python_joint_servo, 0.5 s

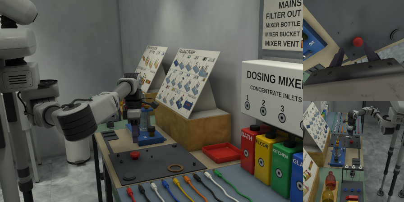R joints 78 94 -77 133 -78 97 -106, 576 -68 87, 0 0 -100, -31 -95 0, 60. Torso joints 550. Base. Camera 315 -1135 485, 29 93 -23, 95 -31 -5
arm.servo_j([1.362, 1.645, -1.336, 2.316, -1.356, 1.693, -1.856])
arm.gripper.move(0.060)
torso.move(0.550)
base.move(0.000, 0.000, 0.000)

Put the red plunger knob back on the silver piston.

arm.servo_j([1.423, 1.607, -1.428, 2.349, -1.443, 1.645, -2.216])
